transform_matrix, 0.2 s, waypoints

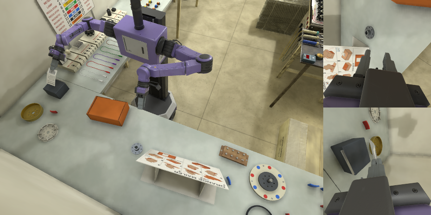R 518 -440 197, 86 7 -50, 50 4 87, 0. L 493 262 178, 63 15 -76, -74 -20 -65, 33. Base. Camera 930 672 1105, -45 -27 -85, -47 88 -3
right matrix: -0.086 0.498 0.863 0.518 0.996 0.043 0.075 -0.440 0.000 0.866 -0.500 0.197; gripper: 0.000
left matrix: 0.249 -0.738 0.627 0.493 -0.968 -0.198 0.152 0.262 0.012 -0.645 -0.764 0.178; gripper: 0.033
base: 0.000 0.000 0.000

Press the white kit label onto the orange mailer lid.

right matrix: -0.121 0.497 0.860 0.522 0.993 0.061 0.105 -0.362 0.000 0.866 -0.500 0.196
left matrix: 0.512 -0.715 0.477 0.504 -0.859 -0.441 0.261 0.247 0.024 -0.543 -0.839 0.163; gripper: 0.030
